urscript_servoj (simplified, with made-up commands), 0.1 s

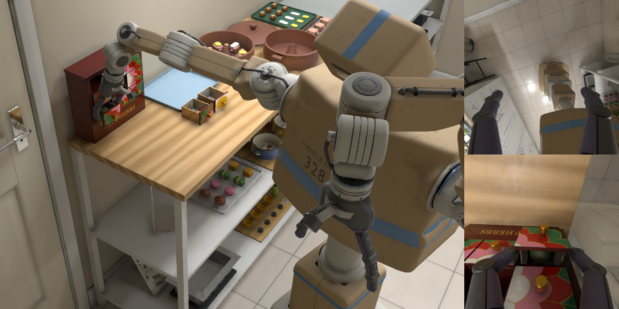R joints 60 81 -17 3 -65 -38 -22, 164 -850 111, 8 -27 -96, 97 26 1, 62, tips 0 -38 146, 0 40 147. L joints 162 -2 -146 77 -70 81 -126, 365 187 458, 0 0 -100, 0 -100 0, 126, tips 0 75 146, 0 -74 147. Torso joints 587. Base. Camera 927 516 1158, -55 -56 -62, -74 68 4
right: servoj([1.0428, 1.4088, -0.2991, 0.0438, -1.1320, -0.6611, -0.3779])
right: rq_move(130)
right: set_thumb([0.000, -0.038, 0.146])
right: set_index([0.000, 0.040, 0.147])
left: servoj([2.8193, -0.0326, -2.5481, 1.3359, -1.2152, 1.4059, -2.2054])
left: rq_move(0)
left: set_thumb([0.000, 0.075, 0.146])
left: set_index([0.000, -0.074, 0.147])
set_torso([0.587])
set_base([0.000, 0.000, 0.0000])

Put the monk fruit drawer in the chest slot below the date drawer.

right: servoj([1.0375, 1.4074, -0.3049, 0.0470, -1.1256, -0.6536, -0.3761])
right: rq_move(124)
right: set_thumb([0.000, -0.040, 0.146])
right: set_index([0.000, 0.043, 0.147])
left: servoj([2.8203, -0.0331, -2.5490, 1.3359, -1.2151, 1.4069, -2.2058])
set_base([0.000, 0.000, -0.0003])
